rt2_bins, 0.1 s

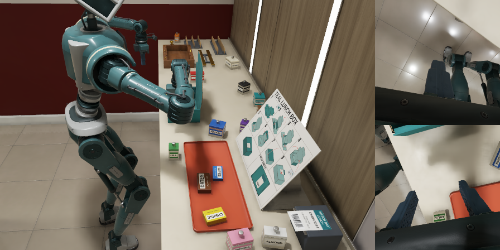R 328 -204 954, 0 -1 -100, 94 -34 0, 68. L 321 332 970, 1 0 -100, 0 -100 0, 0. Base. Camera -124 -1308 1678, 34 76 -56, 92 -40 2

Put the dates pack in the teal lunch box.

0 124 105 128 128 128 128 97 128 128 128 128 128 128 255 128 128 128
